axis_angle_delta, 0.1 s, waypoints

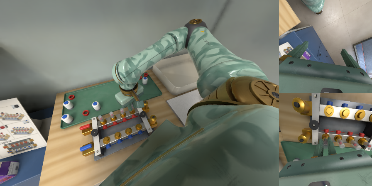R 316 -188 1011, -2 -1 -100, 0 100 -1, 15. L 204 463 1123, 1 1 -100, -50 87 0, 110. Base. Head -42 50. Camera 110 -51 1409, 48 -43 -77, -67 -74 0

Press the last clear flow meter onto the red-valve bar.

right position: 0.0 0.0 -0.6; gripper: 1.0
left position: 0.0 0.0 0.0; rotation: -0.26 -0.28 -0.92 0.7
base: 0.0 -0.1 0.0
head: 0.7 -0.3
